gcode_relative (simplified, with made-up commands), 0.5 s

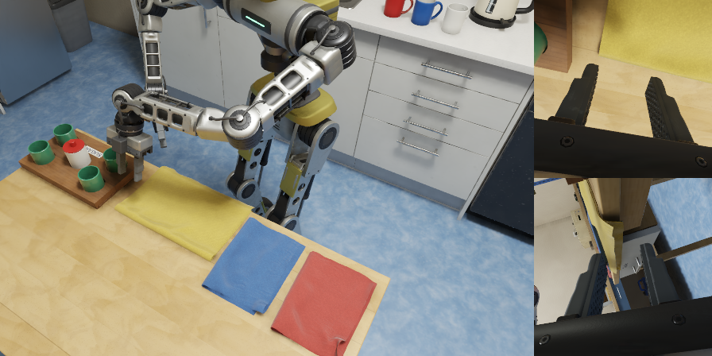R 354 -190 805, 42 87 -26, -11 -23 -97, 33. L 537 -16 911, 29 10 -95, -33 94 0, 46. Base. Camera 769 790 1691, -46 -52 -72, -75 66 1

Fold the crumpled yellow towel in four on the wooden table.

T1 G91 G1 X0.6 Y0.8 Z0.1
T2 G91 G1 X-0.3 Y0.7 Z-0.2
M100 (base) -0.1 0.0 -0.8
